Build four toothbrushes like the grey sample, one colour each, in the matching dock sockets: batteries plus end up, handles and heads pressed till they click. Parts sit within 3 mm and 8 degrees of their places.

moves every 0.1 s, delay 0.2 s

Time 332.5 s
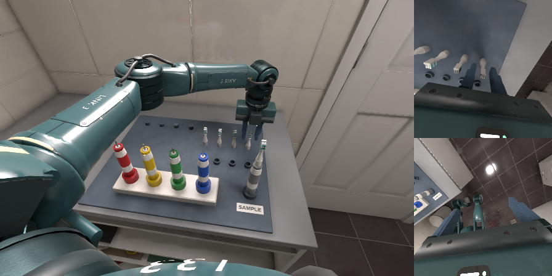C541 R605537279501600501588500453110e611485204 L537611369500600500599500486030e469546337 E529542

L500513500
L500506500
L500502500
hold
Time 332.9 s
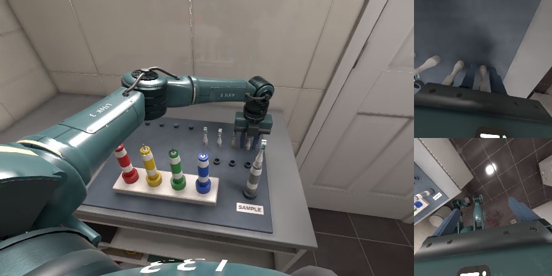C541 R605537279501600501588500453110e611485204 L537619369500600500599500486030e470549337 E529542

L500500500500500500470
hold
hold
hold
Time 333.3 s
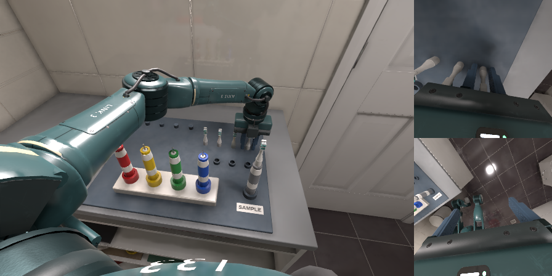C541 R605537279501600501588500453110e611485204 L537619369500600500599500486018e470549337 E529542

hold
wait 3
L500495500
L500490500
L500485499
